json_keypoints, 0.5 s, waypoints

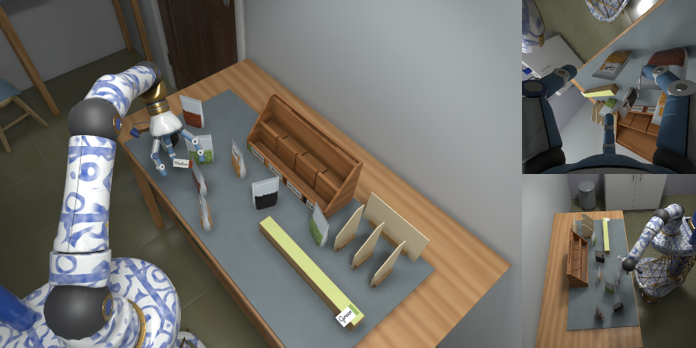R 441 277 207, -15 -58 -80, 93 19 -32, 107, tips 0 -59 146, 51 30 146, -58 34 146. Base. Camera 134 -408 1078, 41 45 -79, 74 -67 0
{"arm": {"points": [460.1, 346.7, 302.6, 382.4, 265.1, 226.8, 500.6, 289.3, 186.4], "thumb": [0.0, -58.8, 146.3], "index": [51.4, 29.7, 146.5], "middle": [-57.7, 33.5, 146.2]}, "base": [0.0, 0.0, 0.000]}

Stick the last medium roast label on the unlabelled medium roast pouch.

{"arm": {"points": [454.9, 340.6, 291.0, 375.5, 270.8, 207.3, 493.8, 282.2, 175.8], "thumb": [0.0, -58.4, 146.2], "index": [51.1, 30.1, 146.5], "middle": [-51.5, 29.3, 146.1]}}
